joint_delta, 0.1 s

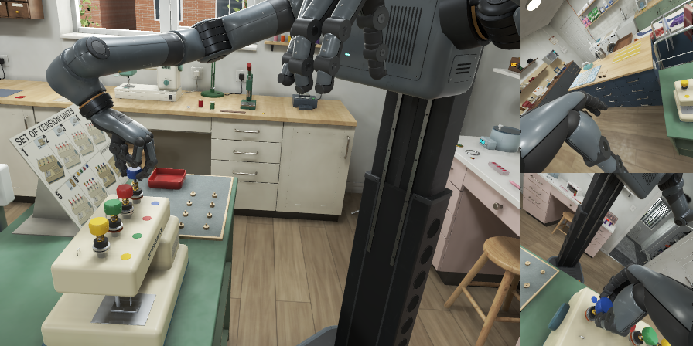R joints 53 41 -44 63 98 -102 -108, 576 -227 258, 1 1 -100, -70 71 0, 21, tips 17 24 123, 25 63 125, 6 61 124, -14 43 56. L joints 37 67 -12 127 61 -95 48, 548 259 542, 0 0 -100, -100 0 0, 96, tips 17 13 122, 29 -106 123, 6 -107 125, -18 -107 121. Torso joints 865. Camera 857 516 597, -59 -70 -40, -78 62 6

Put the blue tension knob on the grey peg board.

R502505504510504494509485t502510498i499492498m500498500r500500500 L500500500500500501500500
